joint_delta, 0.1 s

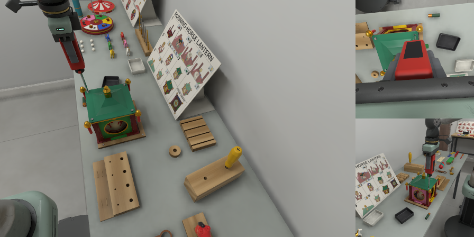R joints 12 10 -29 96 5 75 49, 405 -272 302, 0 0 -100, 100 0 0, 42. Torso joints 442. Base. Camera -187 -355 684, 55 -27 -79, -35 -93 8

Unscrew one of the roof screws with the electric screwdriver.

R500500500496499505501490
